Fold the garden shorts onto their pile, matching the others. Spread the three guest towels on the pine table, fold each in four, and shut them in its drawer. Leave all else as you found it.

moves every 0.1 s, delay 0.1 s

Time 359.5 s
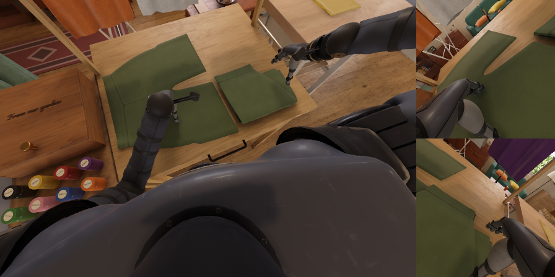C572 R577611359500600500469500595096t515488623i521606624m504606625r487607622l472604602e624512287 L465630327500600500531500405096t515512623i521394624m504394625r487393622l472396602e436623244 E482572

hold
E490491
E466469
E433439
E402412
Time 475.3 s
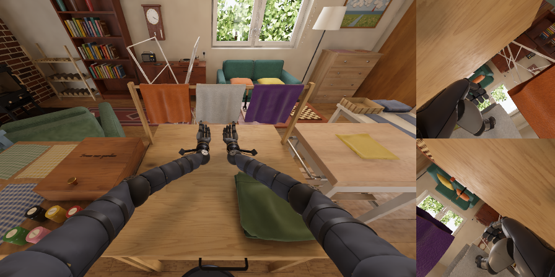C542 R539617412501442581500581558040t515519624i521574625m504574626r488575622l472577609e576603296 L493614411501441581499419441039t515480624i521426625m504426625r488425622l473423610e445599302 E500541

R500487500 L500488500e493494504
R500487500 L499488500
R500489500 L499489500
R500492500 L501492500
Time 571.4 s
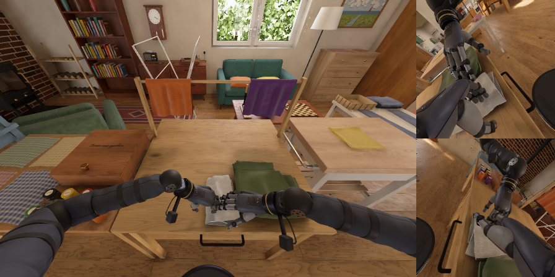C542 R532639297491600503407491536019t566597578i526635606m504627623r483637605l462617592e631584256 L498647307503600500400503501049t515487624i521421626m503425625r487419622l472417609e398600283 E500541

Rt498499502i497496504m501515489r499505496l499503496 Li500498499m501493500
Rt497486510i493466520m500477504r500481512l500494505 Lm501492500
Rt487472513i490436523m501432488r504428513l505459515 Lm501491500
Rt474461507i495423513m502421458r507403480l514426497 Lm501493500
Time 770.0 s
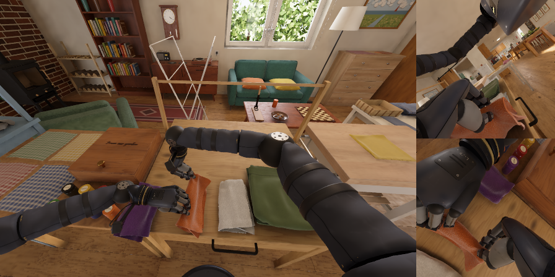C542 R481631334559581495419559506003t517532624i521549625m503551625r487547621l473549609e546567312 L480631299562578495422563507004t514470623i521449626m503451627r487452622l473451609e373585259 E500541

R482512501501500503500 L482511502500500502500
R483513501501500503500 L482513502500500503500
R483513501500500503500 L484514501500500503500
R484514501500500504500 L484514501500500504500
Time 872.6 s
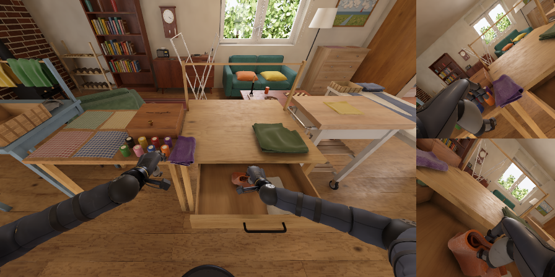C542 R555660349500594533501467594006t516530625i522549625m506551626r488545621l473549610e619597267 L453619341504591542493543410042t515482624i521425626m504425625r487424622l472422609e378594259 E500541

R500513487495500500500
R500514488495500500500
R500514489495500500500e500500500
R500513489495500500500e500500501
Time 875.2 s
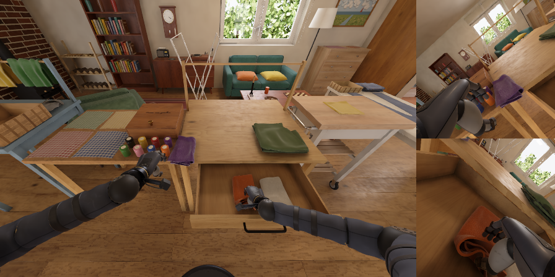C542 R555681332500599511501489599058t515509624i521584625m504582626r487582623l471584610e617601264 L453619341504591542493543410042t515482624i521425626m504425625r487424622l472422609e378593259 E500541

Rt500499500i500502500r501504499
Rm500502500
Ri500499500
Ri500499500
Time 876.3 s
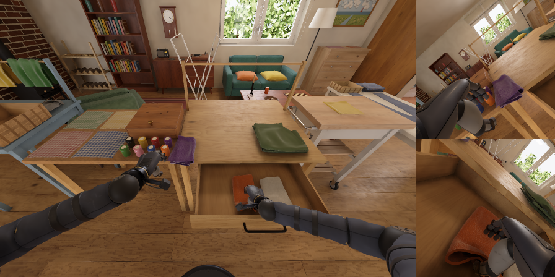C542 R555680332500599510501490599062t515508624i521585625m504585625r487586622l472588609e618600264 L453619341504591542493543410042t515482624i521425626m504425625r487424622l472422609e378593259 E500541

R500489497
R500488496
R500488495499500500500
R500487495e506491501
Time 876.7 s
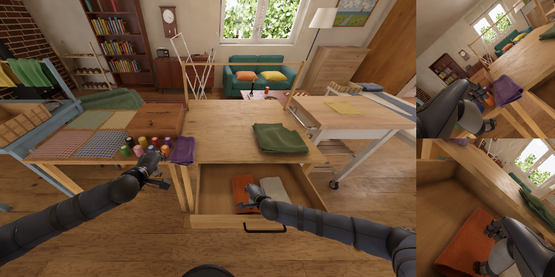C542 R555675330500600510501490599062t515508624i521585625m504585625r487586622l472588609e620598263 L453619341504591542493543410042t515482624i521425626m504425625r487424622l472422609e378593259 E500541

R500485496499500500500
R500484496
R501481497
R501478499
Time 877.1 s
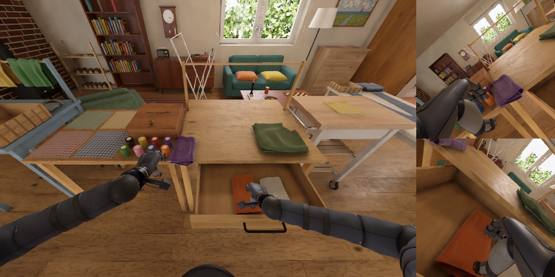C542 R555667329500600509501491600062t515508624i521585625m504585625r487586622l472588609e622594263 L453619341504591542493543410042t515482624i521425626m504425625r487424622l472422609e378593259 E500541

R501476499
R503476499
R507476500501500500500
R512476501502500500500
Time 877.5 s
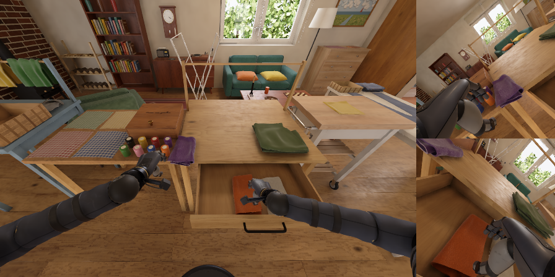C542 R556658328500600509501491600062t515508624i521585625m504585625r487586622l472588609e625591263 L453619341504591542493543410042t515482624i521425626m504425625r487424622l472422609e378593259 E500541

R517476501503500500500
R521477501e515476489
R520481501502500500500
R515486501
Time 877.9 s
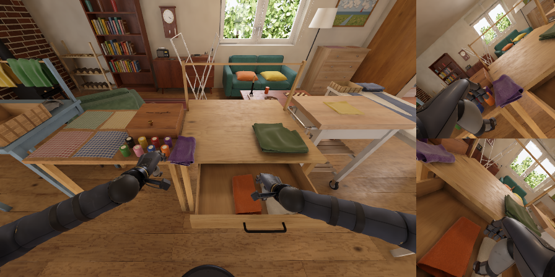C542 R565647329500599514501486599062t515508624i521585625m504585625r487586622l472588609e632580258 L453619341504590542493543410042t515482624i521425626m504425625r487424622l472422609e378594259 E500541

R508493501
R502497501
hold
hold
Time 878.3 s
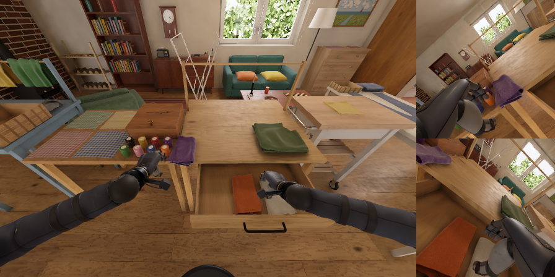C542 R567645329500599514501486599062t515508624i521585625m504585625r487586622l472588609e633578256 L453619341504591542493543410042t515482624i521425626m504425625r487424622l472422609e378593259 E500541

L503506502502499500500t500504500i500496500m500496500r500496500l500496500
L506513504505499500500t500512500i500487500m500488500r500488500l500488500
L509521507508498500500t500520500i500479500m500481500r500480500l500484498
L510526510510498500500t500519500i500482500m500481500r500483500l500487497
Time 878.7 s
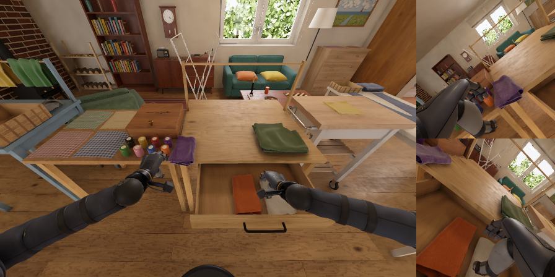C542 R567645329500599514501486599062t515508624i521585625m504585625r487586622l472588609e633578256 L455625343503587549495549413064t515493625i521413626m504414626r487412622l472410609e381599258 E500541

L511527511511498500500i500489500m500488500r500489499l500491496
L510526511511497500500
L509524512511497499500i500499500e520523495
L509523512511498499500e519520497
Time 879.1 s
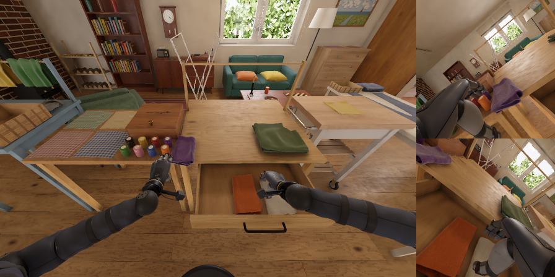C542 R567645329500599514501486599062t515508624i521585625m504585625r487586622l472588609e633578256 L459634348501580561498561420088t515505624i521402626m504402626r487402621l473404606e388608256 E500541

L508521513509499500500e518517499
L507520514507499500500e517514501
L506519515506499500500
L506518515506500500500
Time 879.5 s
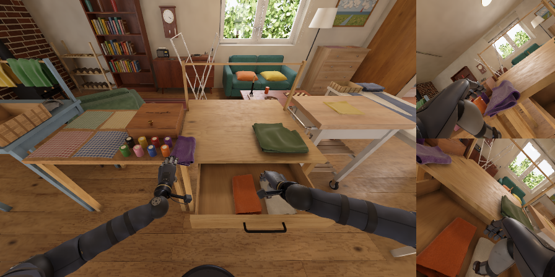C542 R567645329500599514501486599062t515508624i521585625m504585625r487586622l472588609e633578256 L463645355500570571500571430088t515505624i521402626m504402626r487401621l473404606e398617256 E500541

L505517515506500500500
L505516515505500500500
L505515516505500500500
L504514516505500500500
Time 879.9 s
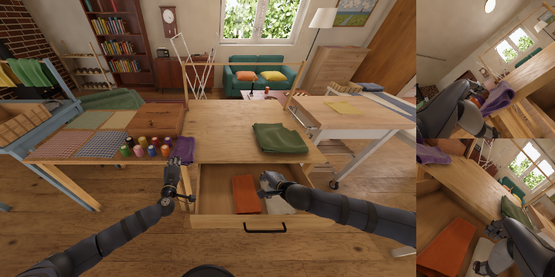C542 R567645329500599514501486599062t515508624i521585625m504585625r487586622l472588609e633578256 L465652362501564577500577436088t515505624i521402626m504402626r487401621l473404606e405621258 E500541

L503510513505500500500
L502507509503500500500
L501503505
hold
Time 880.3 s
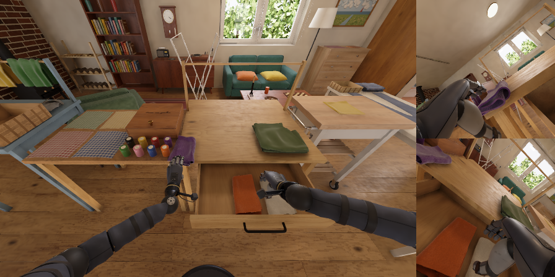C542 R567645329500599514501486599062t515508624i521585625m504585625r487586622l472588609e633578256 L466655367501560580499580440088t515505624i521402626m504402626r487401621l473404606e409623260 E500541

hold
L500500499
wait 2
L499500505501500500500
L499500510
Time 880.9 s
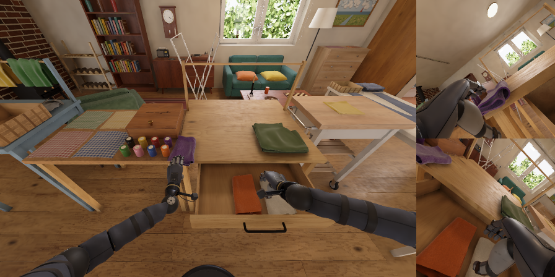C542 R567645329500599514501486599062t515508624i521585625m504585625r487586622l472588609e633578256 L466655367501560580499580440088t515505624i521402626m504402626r487401621l473404606e409623261 E500541

L500500514
L500500517
L500500517
L500500516
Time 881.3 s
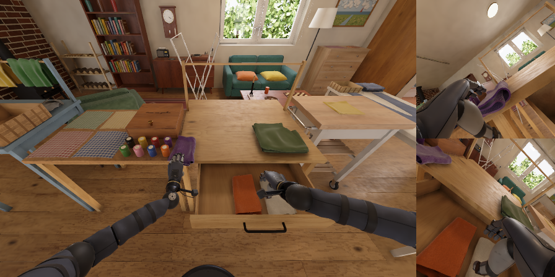C542 R567645329500599514501486599062t515508624i521585625m504585625r487586622l472588609e633578256 L466655373501560580499580440088t515505624i521402626m504402626r487401621l473404606e413622265 E500541

L500501515
L500503514e506497512
L500506511
L499507509
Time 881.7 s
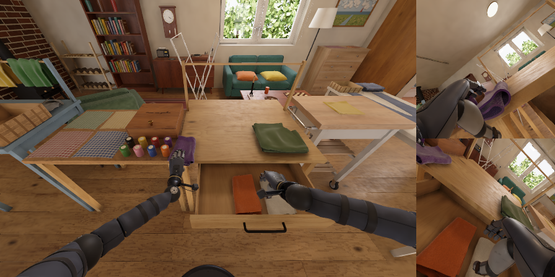C542 R567645329500599514501486599062t515508624i521585625m504585625r487586622l472588609e633578256 L466656380501560580499580440088t515505624i521402626m504402626r487401621l473404606e416621270 E500541

L500508505
L500507502
L500507500
L500506500
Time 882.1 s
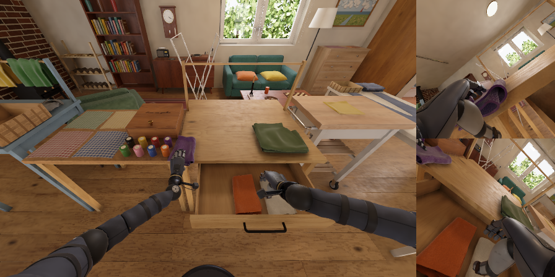C542 R567645329500599514501486599062t515508624i521585625m504585625r487586622l472588609e633578256 L466659382501560580499580440088t515505624i521402626m504402626r487401621l473404606e418622271 E500541

L500506500
L500506500
L500505500
L500504500
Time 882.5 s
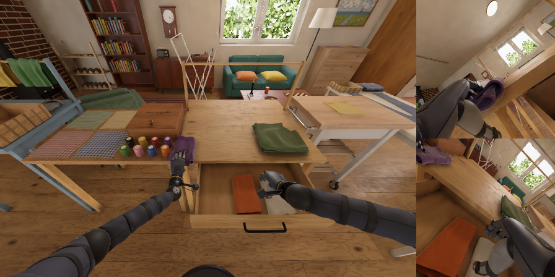C542 R567645329500599514501486599062t515508624i521585625m504585625r487586622l472588609e633578256 L466662382501560580499580440089t515505624i521401626m504401625r487401621l473404606e419622271 E500541

L500503500
Li500501500
Lr501500501
Lm500501500
Li500502500
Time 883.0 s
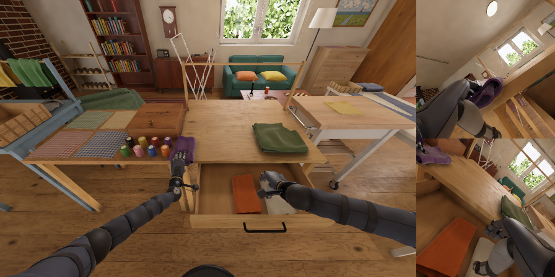C542 R567645329500599514501486599062t515508624i521585625m504585625r487586622l472588609e633578256 L466662382501559580500580441089t515505624i521400625m504401625r488400622l473404606e419622271 E500541

L500501499m500502500
L500501498i500503500r500501500
L500501496
L500501494
L500501493m499502500
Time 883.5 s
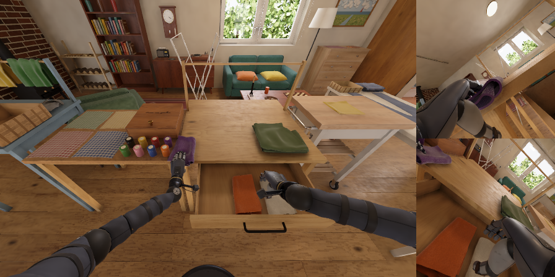C542 R567645329500599514501486599062t515508624i521585625m504585625r487586622l472588609e633578256 L466662381501560580499580440089t515505624i521401625m504401625r488401622l473404606e418622270 E500541

L499501493
L499501493i501503501
L500501493m500502500r500502500
L500501495
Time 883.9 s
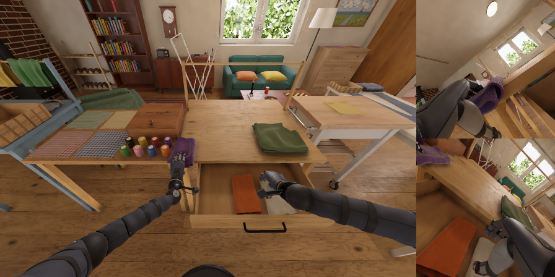C542 R567645329500599514501486599062t515508624i521585625m504585625r487586622l472588609e633578256 L466662378501560580499580440089t515505624i521401625m504401625r488401622l473403606e417623268 E500541

L500501496m500503500
Li500503501
hold
hold
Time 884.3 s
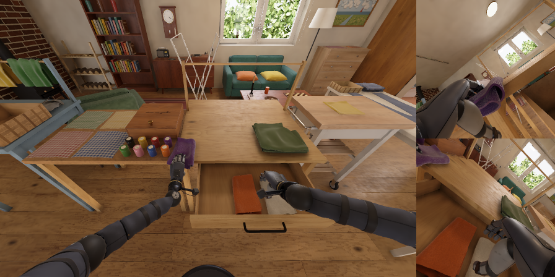C542 R567645329500599514501486599062t515508624i521585625m504585625r487586622l472588609e633578256 L466662377501560580499580440089t515505624i521401625m504402625r488402622l473403606e417623268 E500541

L499499500i500503501
L499497500
L499494500
L500492501r499500500
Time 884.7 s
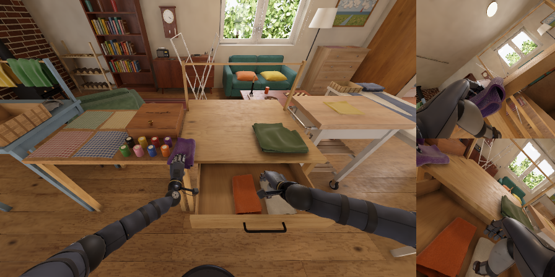C542 R567645329500599514501486599062t515508624i521585625m504585625r487586622l472588609e633578256 L466661377501560580499580440087t515505624i521403626m504403625r488402622l473403606e416623267 E500541

L500491501i499502500m500501500r500499500
L500490501i500499499m500499500
L500492500i500498499m500498500
L500495500i500497499
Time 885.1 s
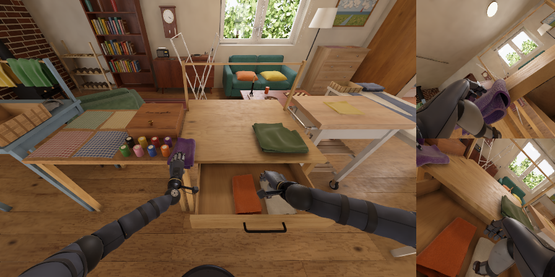C542 R567645329500599514501486599062t515508624i521585625m504585625r487586622l472588609e633578256 L466658377501560580499580440086t515505624i521404626m504403625r488401622l473403606e415622267 E500541

L500497500
hold
hold
hold
L500501501t500507498i500494499m500492500r500492500l500493497
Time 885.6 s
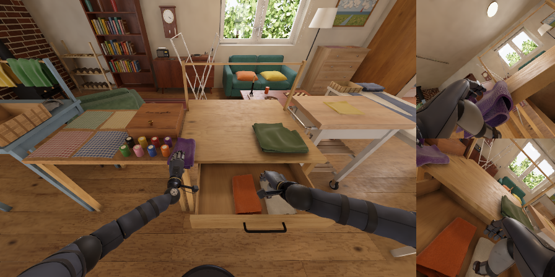C542 R567645329500599514501486599062t515508624i521585625m504585625r487586622l472588609e633578256 L466657377501560580499580440088t515505624i521402625m504402625r488401622l473403606e414622267 E500541

L500502501
L500503501t500506499i500494499l499494497
L500503502
L500502503501500500500
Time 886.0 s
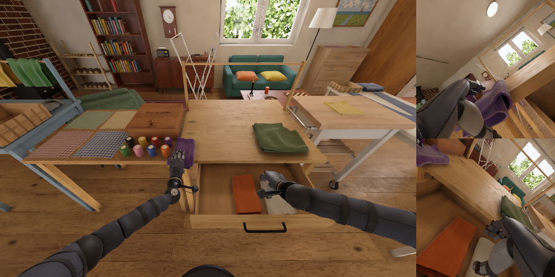C542 R567645329500599514501486599062t515508624i521585625m504585625r487586622l472588609e633578256 L466658378501560580500580440096t515512623i521395624m504394625r488394622l472396602e415622267 E500541

L500502504
L500502504
L500501505501500500500
L500501505
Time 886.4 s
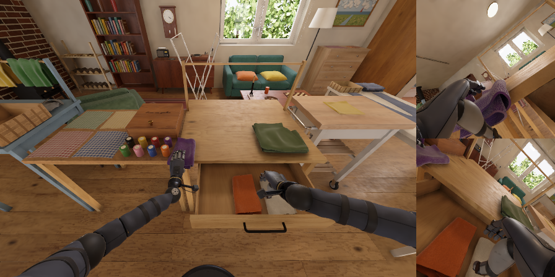C542 R567645329500599514501486599062t515508624i521585625m504585625r487586622l472588609e633578256 L466659380501559581499581441096t515512623i521394624m504394625r488394622l472396602e417622269 E500541

L500500506
L500500507
L500500508501500500500
L500499509
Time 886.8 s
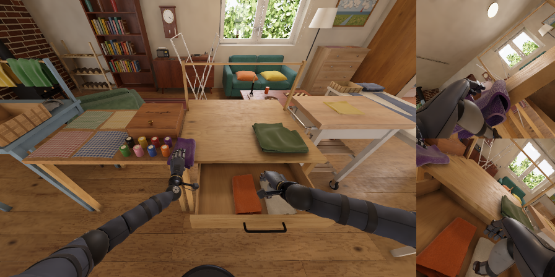C542 R567645329500599514501486599062t515508624i521585625m504585625r487586622l472588609e633578256 L466659383501558581499581442096t515512623i521394624m504394625r488394622l472396602e418622271 E500541

L500499509
L500500508501500500500
L500500506
hold
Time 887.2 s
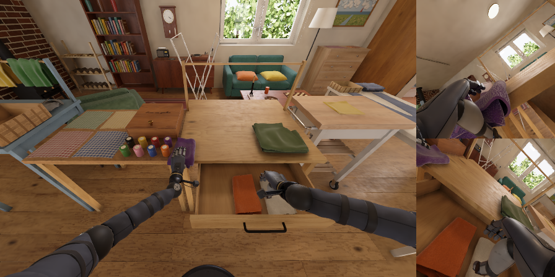C542 R567645329500599514501486599062t515508624i521585625m504585625r487586622l472588609e633578256 L466659386501557582499582443096t515512623i521394624m504394625r488394622l472396602e420621274 E500541

hold
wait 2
L500499498t500496501i500508501m500504500r500504500l500503502
L500498496t500489501i500517501m500512500r500512500l501509505
L499497496t500489501m500512500
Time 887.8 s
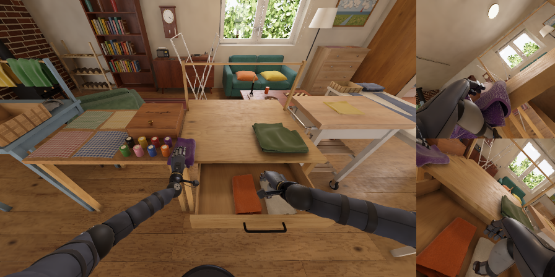C542 R567645329500599514501486599062t515508624i521585625m504585625r487586622l472588609e633578256 L466658386501557582499582443096t515510624i521399625m504396625r488396622l472397603e420621273 E500541

L499497496t500487500i500513500m500512500r500511500l501509504
L500497496t500488500i500513500m500512500r500511500l500509503
L501497497t500488500i500512500m500512500r500512500l500509502
L500497497i500505500m500512500r500511500l500512501
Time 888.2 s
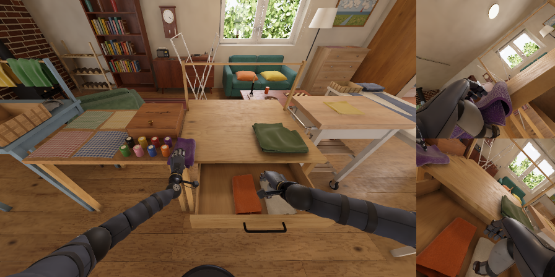C542 R567645329500599514501486599062t515508624i521585625m504585625r487586622l472588609e633578256 L466657384501557582499582443064t515495624i521418625m504413625r488412622l473410609e419622272 E500541

L500496497t500498500m501500500r500509500
L500495497t500483499i500507499m500501499r500507500l500507500
L500495497t501468496i500515498m500504499e495497500
L500496497t501471496i500513498m500506499
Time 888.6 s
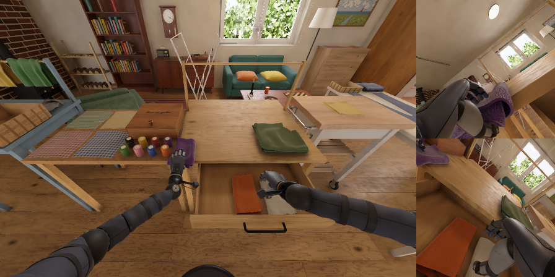C542 R567645329500599514501486599062t515508624i521585625m504585625r487586622l472588609e633578256 L466656383501557582500582443054t515491624i521425625m504418625r488423622l473421609e417621271 E500541

L499495499t501480497i500508499m500506500r500505500l500505500
L499495501t501489498i500503500m500505500r500508500l500508500
L499495501t500497500i500500501r500508500l500508500
L499495500i500500501r500506500l500506500
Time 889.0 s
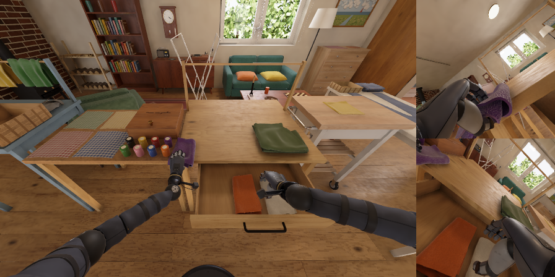C542 R567645329500599514501486599062t515508624i521585625m504585625r487586622l472588609e633578256 L466655381501558582499582442032t515478623i521435624m504426624r488429622l473427609e415621270 E500541

L500496500t500496500m500501501r500504500l500504500
L500497499i500502500m500502500
L500497498m500502500r500502500l500502500
L500497498t500497500r500502500l500502500
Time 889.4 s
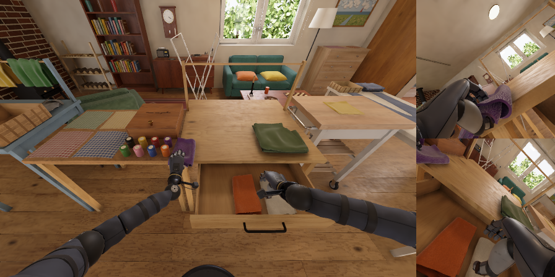C542 R567645329500599514501486599062t515508624i521585625m504585625r487586622l472588609e633578256 L466653380501557582500582443031t515477624i521435625m504428625r488434622l473432609e415621270 E500541

L500497499t500499500r500502500l500502500
L500497499m500501500r500502500l500502500
L500496500t500501501i500500501r500502500l500502500
L500496500
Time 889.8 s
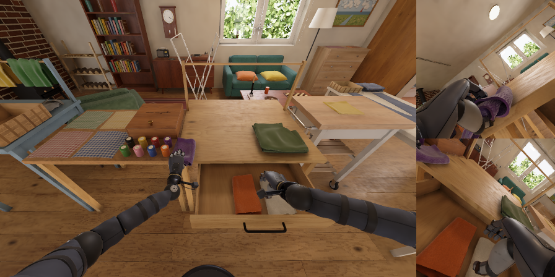C542 R567645329500599514501486599062t515508624i521585625m504585625r487586622l472588609e633578256 L466652380501557582499582443027t515475624i521436624m504429625r488437622l472435609e414621269 E500541

L500496501t500501500
L500496502t500499500i500501500m500502501r500502500l500502500
L500495502
Li500501500
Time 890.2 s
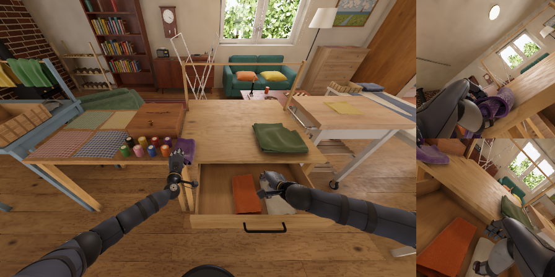C542 R567645329500599514501486599062t515508624i521585625m504585625r487586622l472588609e633578256 L466650381501557582499582443027t515476624i521437625m504431625r488439622l472437609e414621269 E500541

Li500502500m500501500r500501500l500501500
Lt500499500m500501500r500501500l500501500
Lr500502500l500502500
Li500501500m500501500
Lt500498500m500501500
L500500499i500501500
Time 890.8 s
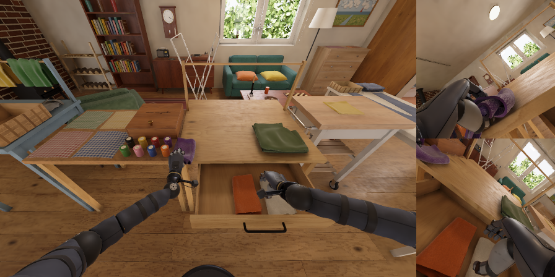C542 R567645329500599514501486599062t515508624i521585625m504585625r487586622l472588609e633578256 L466649381501557582499582443024t515475625i521439625m504433625r488441622l472439609e414621269 E500541

L500500498m500501500r500501500l500501500
L500501496i500502500m500502500
L500501496t500499500r500502500l500501500
L500501496t500498500l500501500
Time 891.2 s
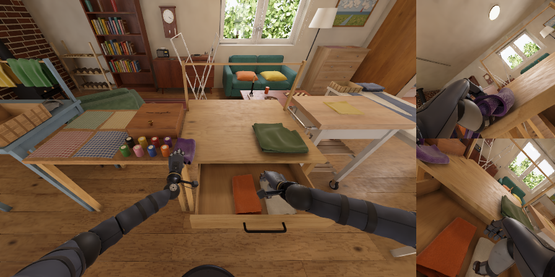C542 R567645329500599514501486599062t515508624i521585625m504585625r487586622l472588609e633578256 L466650379501557582499582443021t515474625i521440626m504435625r488442622l472440609e413621268 E500541

L500500496m500501500l500501500
L500500496i500502500m500501500r500501500l500502500
Lt500498500r500501500
Lm500501500
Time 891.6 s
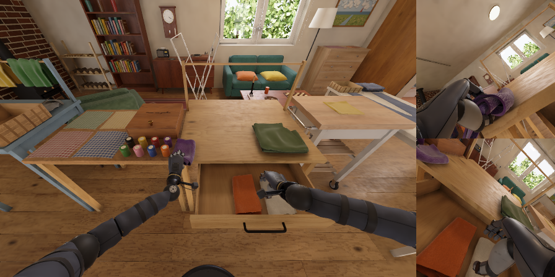C542 R567645329500599514501486599062t515508624i521585625m504585625r487586622l472588609e633578256 L466650378501557582499582443019t515473625i521441626m504436625r488444622l472442609e413621268 E500541

Lt500498500i500502500m500501500r500502500l500501500
Lt500498500m500502500l500501500
Lt500497500
Lt500497499i500502499r500502499l500502500
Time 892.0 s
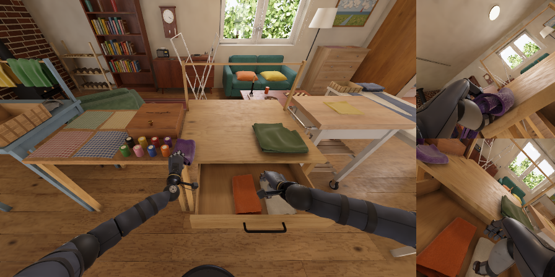C542 R567645329500599514501486599062t515508624i521585625m504585625r487586622l472588609e633578256 L466650378501557582499582443017t515472625i521442626m504437625r488445622l472443609e413621268 E500541

Lt500494499i500504499m500502500
L500502499t501484495i499509497m500505498
L500503498t503473490i499515494m500508497
L500503498t504464483i499520491m500510496r500502500l500501500
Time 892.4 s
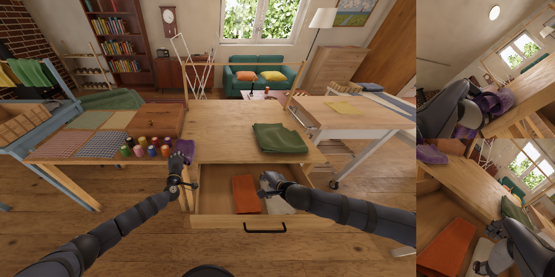C542 R567645329500599514501486599062t515508624i521585625m504585625r487586622l472588609e633578256 L466651378501557582499582443009t515467624i521445625m504441624r488446621l472445609e413621267 E500541

L500502498
L500502498
L500502498t506466484i503520492m501507497r500502500l500501500
Li503521491
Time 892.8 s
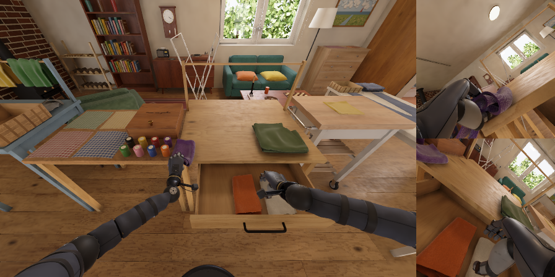C542 R567645329500599514501486599062t515508624i521585625m504585625r487586622l472588609e633578256 L466651377501557582499582443007t514466623i518444625m504443624r487447622l472446609e413622267 E500541

Lt506466484m501508497r500503500l500502500
Lt504465483i496522491
Lm500509497
L500500500r500503499l500501500
